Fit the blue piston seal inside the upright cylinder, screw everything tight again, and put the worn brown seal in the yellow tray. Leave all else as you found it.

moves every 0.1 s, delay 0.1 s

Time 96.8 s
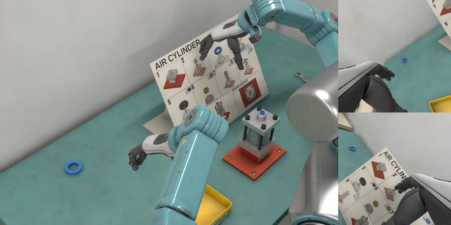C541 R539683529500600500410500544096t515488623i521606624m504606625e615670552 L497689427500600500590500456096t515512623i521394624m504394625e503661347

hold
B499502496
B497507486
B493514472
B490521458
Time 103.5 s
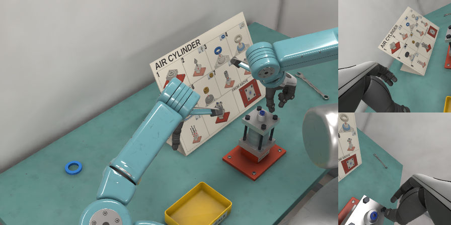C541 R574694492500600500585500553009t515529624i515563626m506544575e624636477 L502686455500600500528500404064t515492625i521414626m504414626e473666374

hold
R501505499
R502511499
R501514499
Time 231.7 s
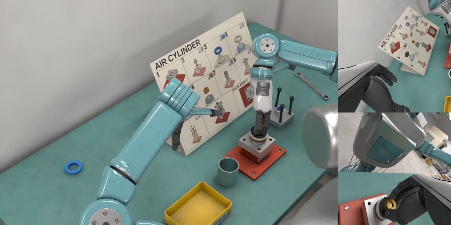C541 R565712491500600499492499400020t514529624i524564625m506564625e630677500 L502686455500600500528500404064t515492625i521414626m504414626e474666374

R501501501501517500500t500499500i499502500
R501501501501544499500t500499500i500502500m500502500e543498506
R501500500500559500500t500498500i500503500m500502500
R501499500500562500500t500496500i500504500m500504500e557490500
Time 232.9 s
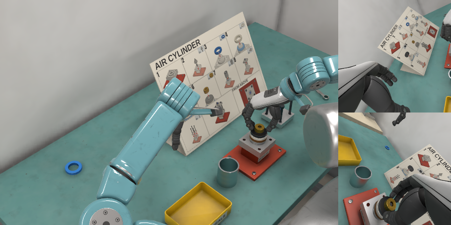C541 R565713491501600500407501538033t515523624i524571625m506571625e660661497 L502686455500600500528500404064t515492625i521414626m504414626e474665374

R499499500500555500500
R500499500501560500500e449470486
R500499499501562500500
R499500499501562500500e441483482
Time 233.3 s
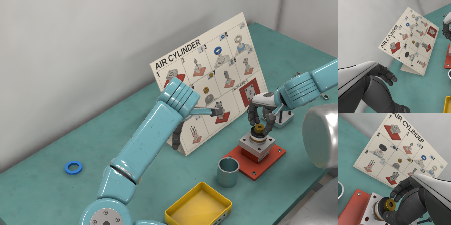C541 R565712491500600500463500593033t515523624i524571625m506571625e646649492 L502686455500600500528500404064t515492625i521414626m504414626e474666374

R499501500500562500500
R499500500500562500500e448499483
R500501499499562499500
R500501499500560499500t500504500i500497500m500497500e461506485
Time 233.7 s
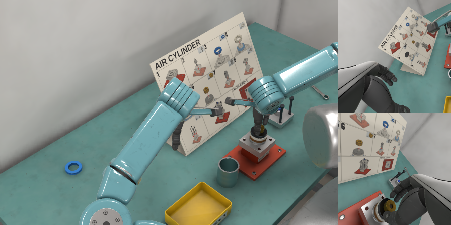C541 R565712492500600500549500587033t515523624i524571625m506571625e623645485 L502686455500600500528500404064t515492625i521414626m504414626e474666374

R500501499500552499500t500505500i500496500m500496500e468504485
R499499499500539500500i500496500m500496500
R499499500500521500500t500499500i500496500m500496500
R500500500500507500500t500499500i500498500m500499500
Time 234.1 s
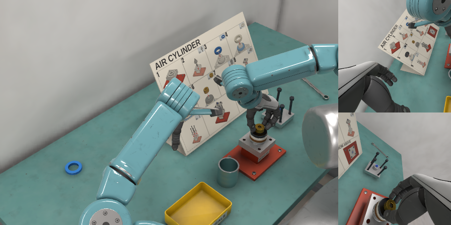C541 R565712491500600500594500535025t515526624i524566625m506566625e610647479 L502686455500600500528500404064t515492625i521414626m504414626e474666374

R500501500t500505499m500499500
Rt501512498i500497499m500496499
R500500500500499500500t501517495i499494498m500493497
R501500500500482500500t501515496
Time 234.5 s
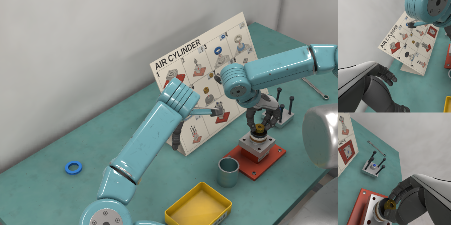C541 R565712491500600500594500535020t515529624i524564625m507565625e610648479 L502686455500600500528500404064t515492625i521414626m504414626e474666374

R501500500500458500500i499494499m499493498e518485500
R501500500500443500500m499493498
R501500500500438500500
R501500501500438500500e545493514
